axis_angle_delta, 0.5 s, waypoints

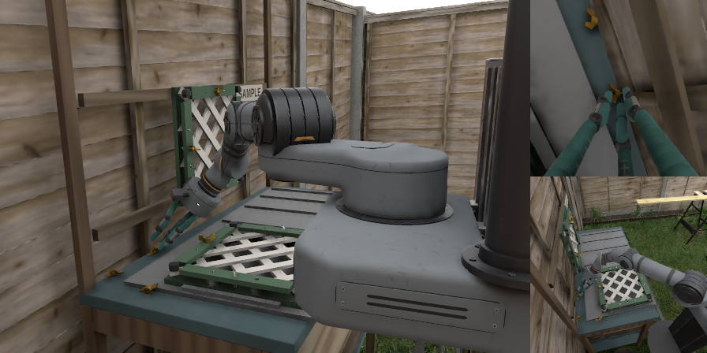R 685 -386 36, 65 18 -73, 66 34 67, 25. Base. Camera 27 612 476, 32 -92 -22, -94 -33 -1

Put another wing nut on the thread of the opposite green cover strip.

position: 1.2 0.3 -1.4; rotation: -0.47 -0.59 -0.65 0.3
base: 0.0 0.0 0.0
